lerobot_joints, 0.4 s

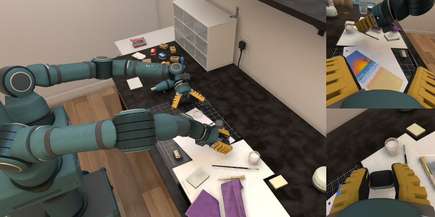R joints 27 63 28 96 34 -52 128, 713 -251 847, 76 -28 -59, -42 -90 -11, 39. L joints 29 100 78 54 143 -67 -89, 670 -34 875, -13 -93 -33, -99 15 -1, 87. Torso joints 104. Camera 296 -802 1631, 24 71 -66, 92 -39 -9
{"right_j1.pos": 27.5, "right_j2.pos": 62.5, "right_j3.pos": 28.2, "right_j4.pos": 96.1, "right_j5.pos": 34.2, "right_j6.pos": -51.7, "right_j7.pos": 127.9, "right_grip.pos": 44, "left_j1.pos": 28.5, "left_j2.pos": 99.8, "left_j3.pos": 77.6, "left_j4.pos": 54.3, "left_j5.pos": 142.6, "left_j6.pos": -67.1, "left_j7.pos": -88.8, "left_grip.pos": 99, "t1.pos": 104.4}

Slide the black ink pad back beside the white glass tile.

{"right_j1.pos": 25.1, "right_j2.pos": 69.3, "right_j3.pos": 24.0, "right_j4.pos": 83.6, "right_j5.pos": 39.4, "right_j6.pos": -54.4, "right_j7.pos": 123.0, "right_grip.pos": 39, "left_j1.pos": 29.0, "left_j2.pos": 99.4, "left_j3.pos": 77.8, "left_j4.pos": 54.6, "left_j5.pos": 142.7, "left_j6.pos": -67.7, "left_j7.pos": -88.6, "left_grip.pos": 100, "t1.pos": 104.3}
